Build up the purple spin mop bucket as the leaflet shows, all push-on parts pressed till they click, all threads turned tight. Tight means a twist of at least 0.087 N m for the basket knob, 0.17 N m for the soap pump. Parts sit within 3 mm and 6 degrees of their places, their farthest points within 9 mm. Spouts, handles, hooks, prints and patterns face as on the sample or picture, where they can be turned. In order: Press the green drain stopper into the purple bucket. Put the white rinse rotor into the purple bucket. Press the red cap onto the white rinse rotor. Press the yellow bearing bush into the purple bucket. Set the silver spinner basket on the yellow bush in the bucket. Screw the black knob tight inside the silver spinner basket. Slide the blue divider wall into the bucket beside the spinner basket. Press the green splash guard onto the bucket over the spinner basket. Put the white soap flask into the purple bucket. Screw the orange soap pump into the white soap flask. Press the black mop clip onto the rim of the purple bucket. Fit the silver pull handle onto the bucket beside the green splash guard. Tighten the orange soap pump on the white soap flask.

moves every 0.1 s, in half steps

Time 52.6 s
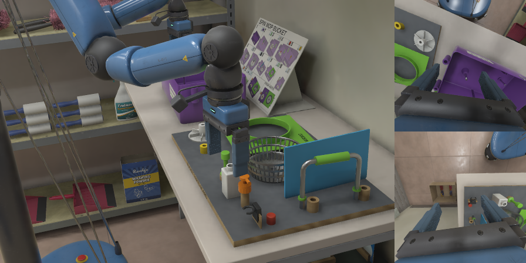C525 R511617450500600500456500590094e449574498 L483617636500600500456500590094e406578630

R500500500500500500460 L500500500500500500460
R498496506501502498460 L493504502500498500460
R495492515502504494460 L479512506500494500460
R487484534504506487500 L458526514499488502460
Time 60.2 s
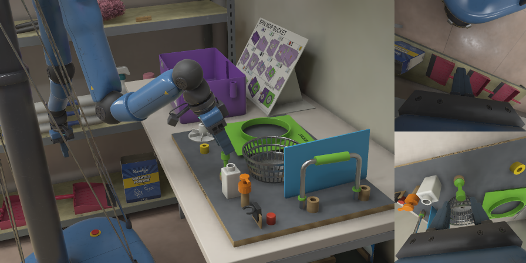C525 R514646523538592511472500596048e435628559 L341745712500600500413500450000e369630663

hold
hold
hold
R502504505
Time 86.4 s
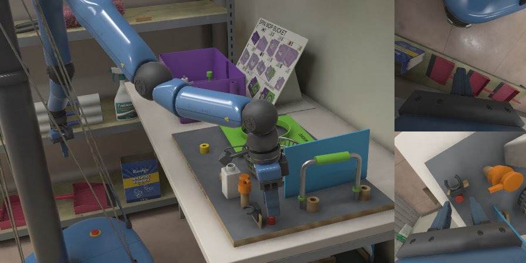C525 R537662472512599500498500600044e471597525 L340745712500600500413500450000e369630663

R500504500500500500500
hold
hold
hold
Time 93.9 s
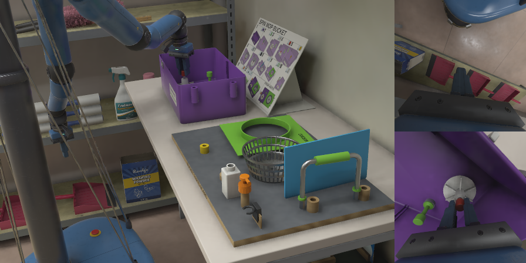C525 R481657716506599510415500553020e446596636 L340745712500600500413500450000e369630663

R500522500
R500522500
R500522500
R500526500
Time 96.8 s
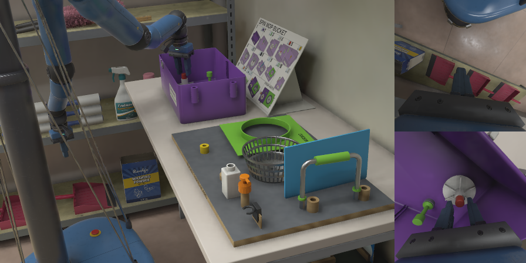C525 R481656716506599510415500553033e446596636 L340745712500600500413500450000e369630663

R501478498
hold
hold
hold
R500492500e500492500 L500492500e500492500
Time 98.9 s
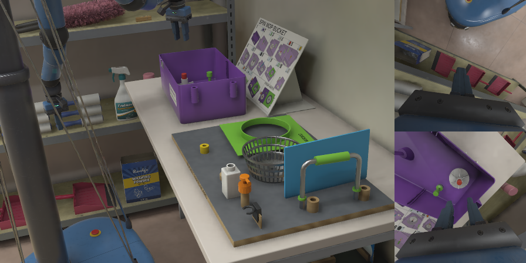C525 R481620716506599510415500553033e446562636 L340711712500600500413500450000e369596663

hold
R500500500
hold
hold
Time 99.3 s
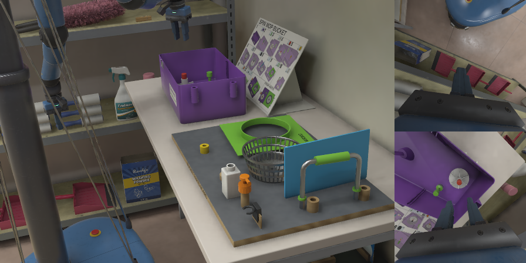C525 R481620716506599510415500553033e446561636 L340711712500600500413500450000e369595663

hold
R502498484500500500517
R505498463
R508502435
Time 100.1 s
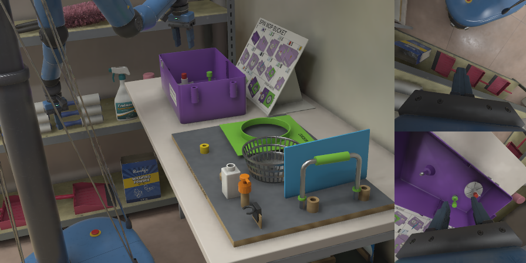C525 R485621688506599510415500553050e443579616 L340711712500600500413500450000e369595663

R518512392497498501500
R518514392497498501500
R516514391496498501500
R516514391495500502500
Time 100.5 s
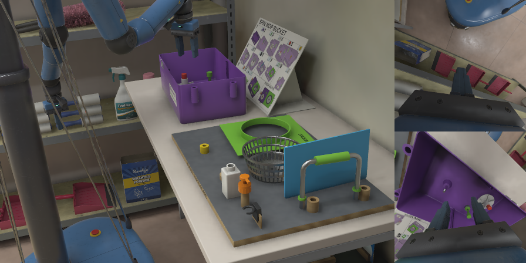C525 R489624664505599509414500551050e440588600 L340711712500600500413500450000e369595663

R516516391495500502500
R516518391
R515520393497498501500
R514522395497498501500
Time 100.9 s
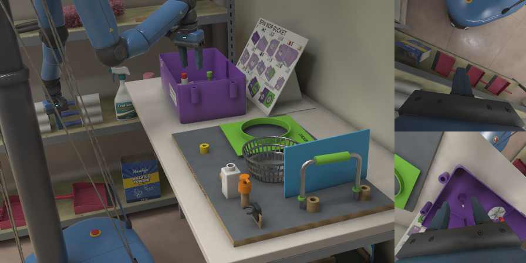C525 R492628640504600507414500551050e434593586 L340711712500600500413500450000e369595663

R514524395496498501500
R512524394495500502500
R511524393
R511526393497498501500
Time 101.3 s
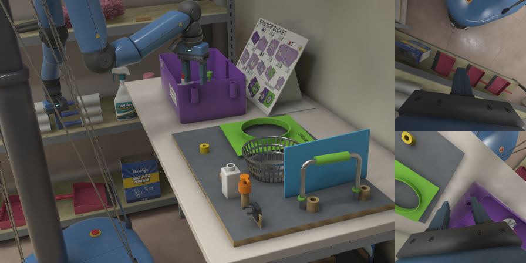C525 R495634616502600505414499550050e427595576 L340711712500600500413500450000e369595663

R511528393496498501500
R511526393496500501500
R510526395496500501500
R510530395496498501500
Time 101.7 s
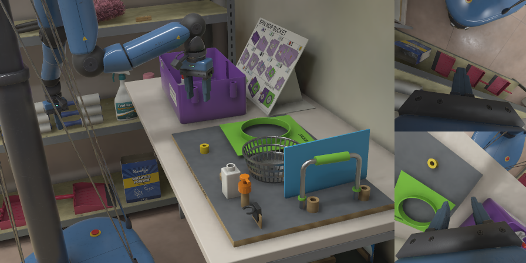C525 R497640592501600503413500550050e420595572 L340711712500600500413500450000e369595663

R511536398
R510544400497498501500
R508554405
R507566422496500501500
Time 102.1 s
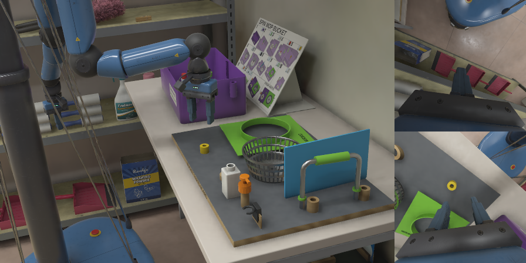C525 R499650571500600502413499549050e419595571 L340711712500600500413500450000e369595663

R506574441
R506562466
R503542486
R501520496
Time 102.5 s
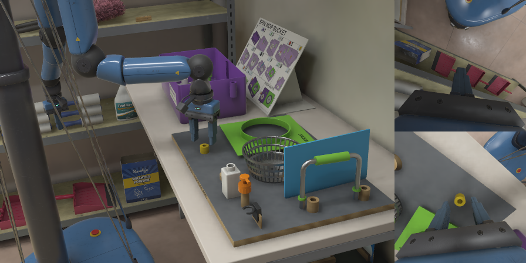C525 R499662565500600501413500549050e420595571 L340711712500600500413500450000e369595663

R500506500
hold
hold
hold
R502512501
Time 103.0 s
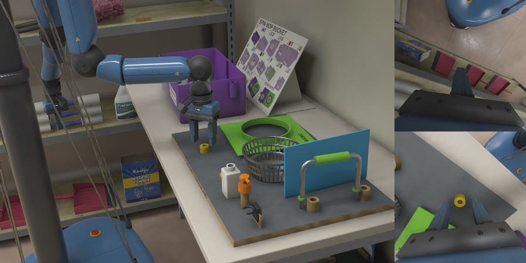C525 R499663565500600500413500549050e420595571 L340711712500600500413500450000e369595663

R502526501500500500485
R501530498
R501528498
R500516500
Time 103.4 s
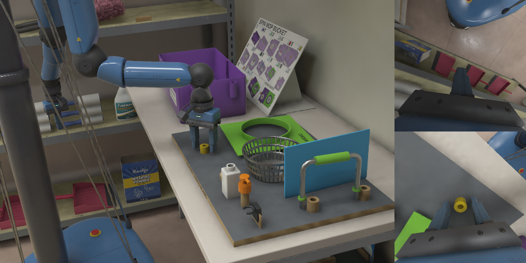C525 R499669564500600500413500549048e421595571 L340711712500600500413500450000e369595663

hold
R500500500
R500500500500500500465
hold
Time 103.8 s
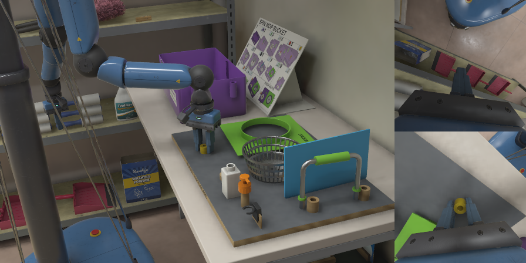C525 R500669564500600500413500549027e421595571 L340711712500600500413500450000e369595663

hold
hold
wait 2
R500492500
R499480502
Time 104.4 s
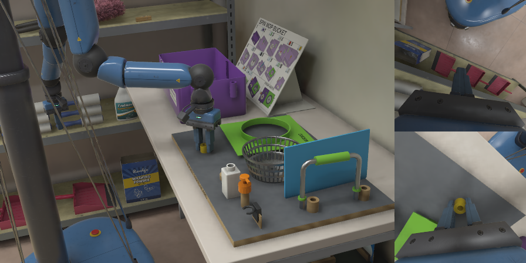C525 R500668565500600500413500549026e421595571 L340711712500600500413500450000e369595663

R500462513
R501446528
R500442553
R502446577
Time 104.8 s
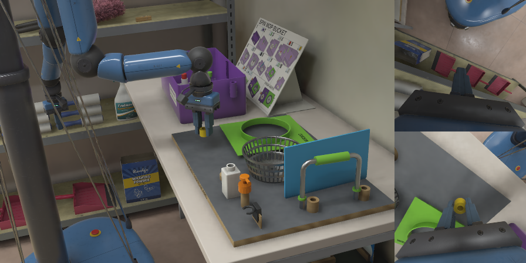C525 R500657573500600500413500549026e420595571 L340711712500600500413500450000e369595663

R501452592500500500500
R502456596
R502458596
R502456594502502501500
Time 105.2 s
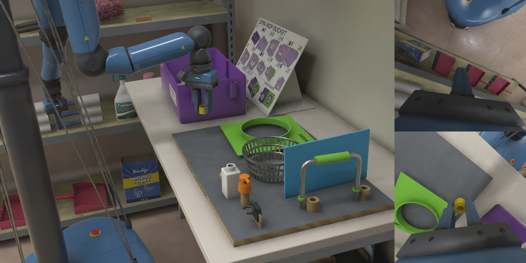C525 R500647594501600499413501549026e422595572 L340711712500600500413500450000e369595663

R500454594
R503450592502502501500
R503450592
R505452593502502501500
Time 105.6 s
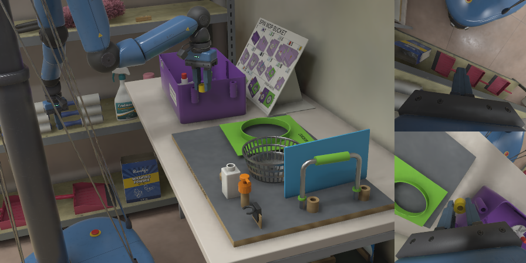C525 R500636615501600500413501550026e430594577 L340711712500600500413500450000e369595663

R509462594
R510472597
R510488601500502500500
R508504603
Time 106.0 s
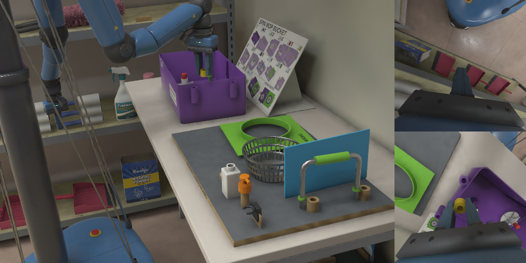C525 R503632637501600500414501551026e440591587 L340711712500600500413500450000e369595663

R504516601
R502528596502502501500
R500544583
R500554566
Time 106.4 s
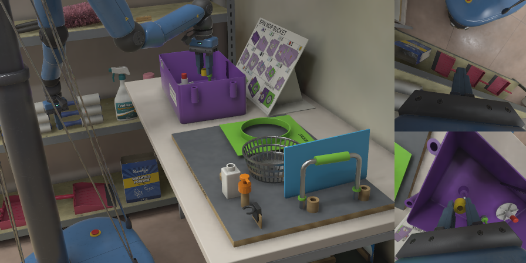C525 R503639657500600500415500552026e446586599 L340711712500600500413500450000e369595663

R501548539
R501536515
R501520503500500500500
hold
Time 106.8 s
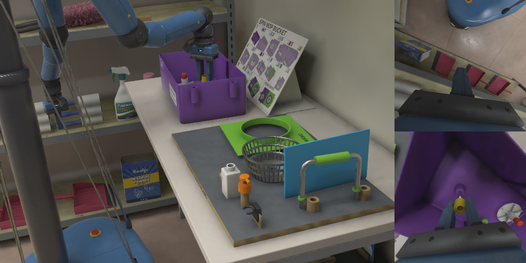C525 R503646661500600500415500552026e448584602 L340711712500600500413500450000e369595663

hold
hold
hold
R499508497
R499516497
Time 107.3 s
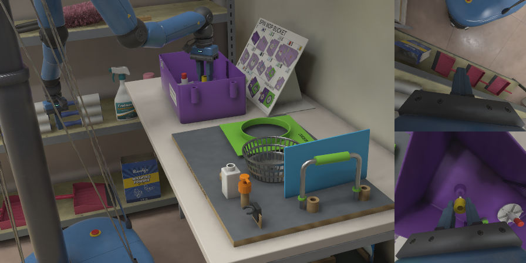C525 R503647660500600500415500552026e448585602 L340711712500600500413500450000e369595663

R499522497
R500526500
R500532500
R500540500
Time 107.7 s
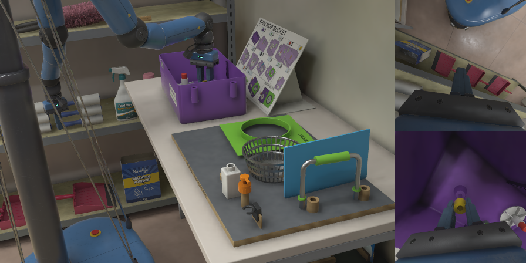C525 R503652660500600500415500552026e448584603 L340711712500600500413500450000e369595663

R498550499
R499556497
R501554498
R498550499
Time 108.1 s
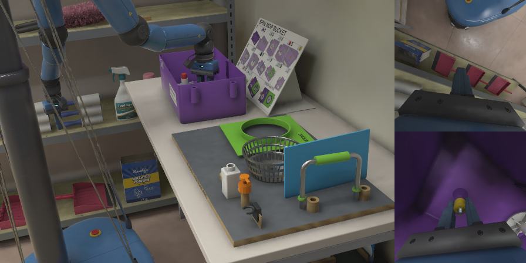C525 R503661660500600500415500552026e450583604 L340711712500600500413500450000e369595663

R498544499
R499538497
R499530497
R499534497
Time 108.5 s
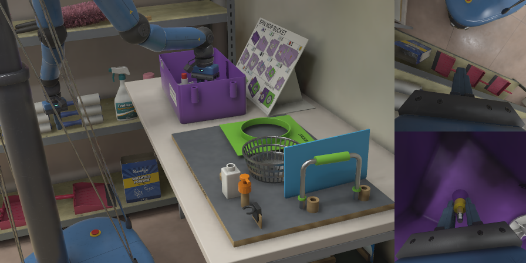C525 R503664661501600500415500552027e451582605 L340711712500600500413500450000e369595664

R499534497499500502500
hold
hold
hold
R499514497
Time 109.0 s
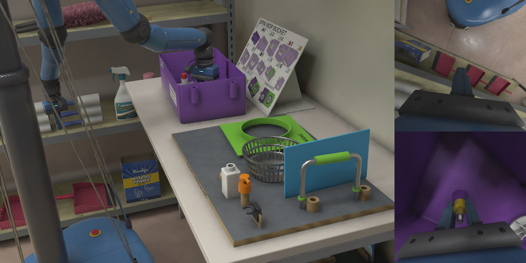C525 R503665661500600500415500553026e451582606 L340711712500600500413500450000e369595664

R499502497499500502513
R499500497
hold
hold
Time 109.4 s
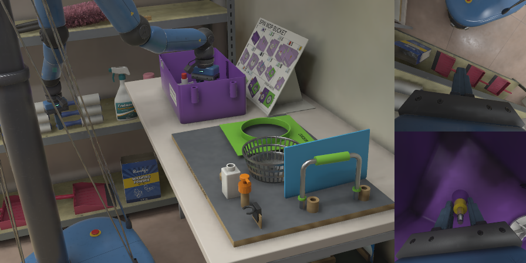C525 R503665660500600500415500553039e450583605 L340711712500600500413500450000e369595663

R498498499
hold
hold
hold
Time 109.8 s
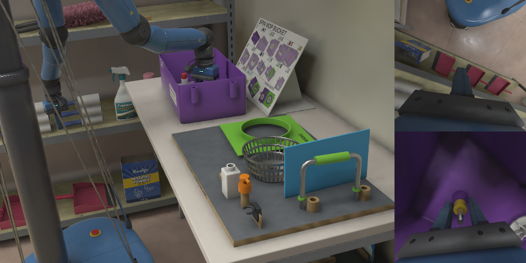C525 R503665660500600500415500553039e450583605 L340711712500600500413500450000e369595663

R500490500
R498478499
R499470497
R501462498501500498510
